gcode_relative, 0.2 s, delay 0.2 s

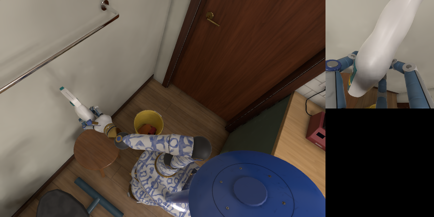R 538 108 949, 93 -13 -34, -11 -99 10, 38, tips 0 -57 146, 12 9 141, 1 9 145. Camera 154 325 1810, 12 -48 -87, -81 -56 20

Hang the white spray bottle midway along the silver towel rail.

G91 G1 X6.9 Y-6.9 Z44.1 A2.8 B-3.4 C2.4 S23.1
M100 (index) 1.2 -0.9 -0.2
M100 (middle) -1.2 -0.2 1.1
